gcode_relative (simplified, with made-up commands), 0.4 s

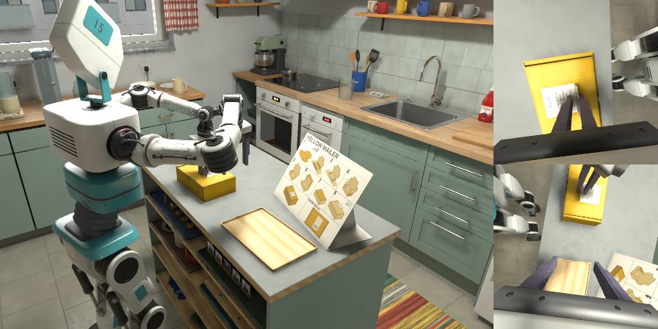R 381 -344 212, 13 11 -99, 96 -25 10, 90. L 447 -99 88, -10 3 -99, -96 24 11, 16. Base. Camera -543 -1188 808, 69 58 -43, 65 -76 0

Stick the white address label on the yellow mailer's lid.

T2 G91 G1 X-10.7 Y2.5 Z1.0 A-0.1 B0.2 C0.0 S56.3
